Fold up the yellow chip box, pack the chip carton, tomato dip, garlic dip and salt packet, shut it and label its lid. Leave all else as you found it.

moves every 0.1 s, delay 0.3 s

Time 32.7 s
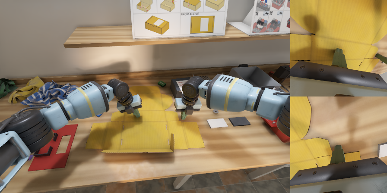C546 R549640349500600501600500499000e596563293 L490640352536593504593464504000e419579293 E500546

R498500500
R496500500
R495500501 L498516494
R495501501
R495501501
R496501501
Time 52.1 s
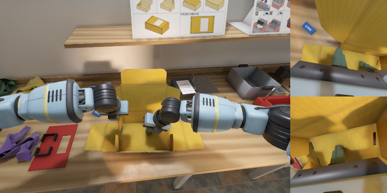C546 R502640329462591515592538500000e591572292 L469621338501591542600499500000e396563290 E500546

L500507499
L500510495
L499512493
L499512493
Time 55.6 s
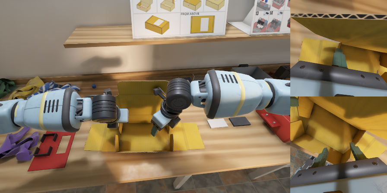C546 R515617319484599507572507569070e596552294 L470623332501590543600499499000e395564289 E500546

R510496496499482494500e501490500
R510497496499482495500e500490500
R510499497499482496500
R510502498499482496500
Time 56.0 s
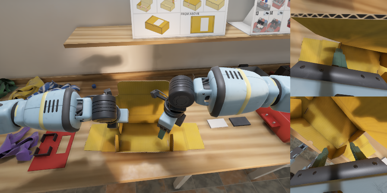C546 R520615316491600503551502586070e598549294 L470623332501590543600499499000e395564289 E500546

R509503499500481497500
R508505499500481498500
R508508500500482498500
R507510501500483499500
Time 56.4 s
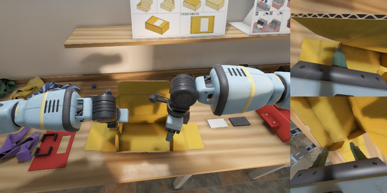C546 R524615314497600501525500597070e599546294 L470623333501590543600499499000e395564289 E500546

R504507501499489500500
hold
hold
hold
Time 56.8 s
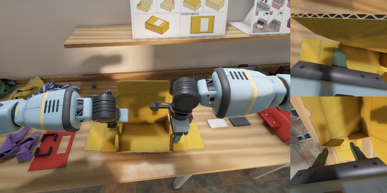C546 R528617314499600501497499600070e600547293 L470623333501590543600499499000e396564289 E500546

hold
R499501502
R499501503
hold
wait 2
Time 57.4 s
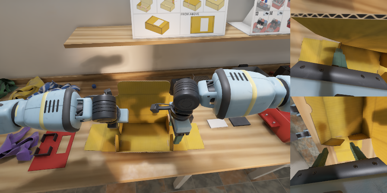C546 R528618314499600500493500600070e600548293 L470623333501590543600499499000e396564289 E500546

R499503502
R499506502
R499508502
R499508502
R499508505
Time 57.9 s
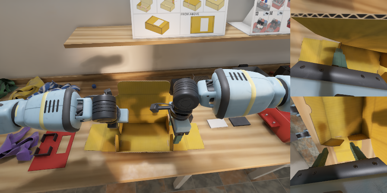C546 R528618314499600500493500600070e600548293 L470623333501590543600499499000e396564289 E500546

R500508508
R500508510
R500508511
R500508511
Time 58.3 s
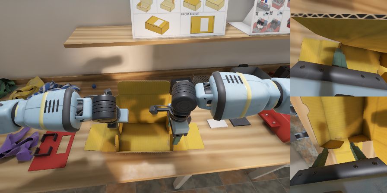C546 R527621315499600500494500600070e599550293 L470623333501590543600499499000e396564289 E500546

R500507511
R500506511
R500506511
R500505509
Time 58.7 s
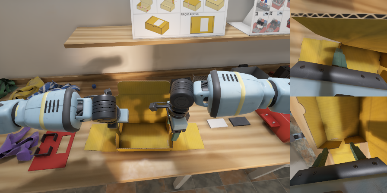C546 R527622319499600499494501600069e598550294 L470623333501590543600499499000e396564289 E500546

R500503505 L498511502
R500502503
hold
hold
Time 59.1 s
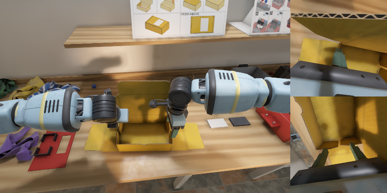C546 R527623323499600499494501600070e596551295 L470623333501590543600499499000e396564289 E500546

R500504502
R500506502 L499512502
R500509501
R500512501
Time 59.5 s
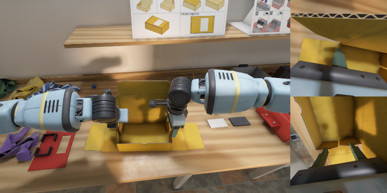C546 R527623323499600500494500600069e596551295 L470623333501590543600499499000e395564289 E500546

R500514501
hold
R500515501
hold
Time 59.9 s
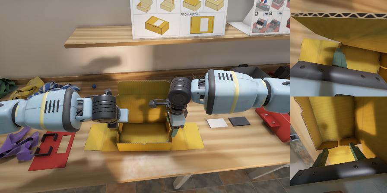C546 R527624324499600500493500600068e596552295 L470624333501590543600499499000e395564290 E500546

hold
L494492493495499500500
L486484485490498500500
L472486488486498500500
L460498491483499500500
L453504493482500500500e472490480
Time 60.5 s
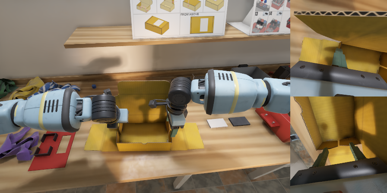C546 R527624324499600500493499600068e596552295 L469622331501591541600499500000e394563289 E500546

L450507493483500500500e473491479
L449508494486500500500e474494477
L449512495489500500500
L455518497493500500500
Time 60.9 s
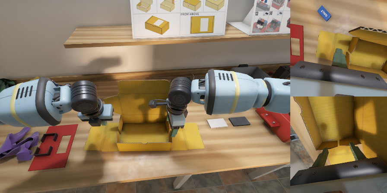C546 R527624324499600501494499600069e596552295 L453619325500598519600499502000e384559282 E500546

L464527497495500500500
L479535499
L492538501
L499526502
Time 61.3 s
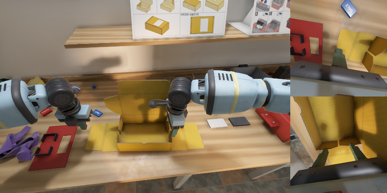C546 R527624324499600501494499600069e596552295 L432625323501600503600499502000e373558272 E500546

hold
hold
hold
hold
